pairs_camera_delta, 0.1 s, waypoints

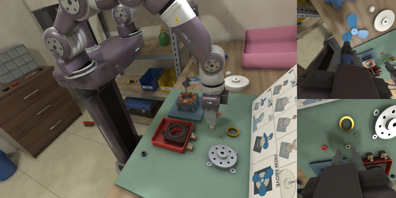R 230 65 572, 24 78 58, -44 62 -65, 30. L 197 -315 771, 23 79 57, 40 46 -80, 29. Base. Camera 497, -24 -79 -57

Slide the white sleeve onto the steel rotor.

R: position x=+1 y=+12 z=+6 rotation rx=+0.0 ry=+0.0 rz=+0.0 | L: position x=+0 y=+0 z=+0 rotation rx=+0.3 ry=+0.0 rz=+0.4 grip=-28 | base forward=+0 left=+0 turn_left=+0.0
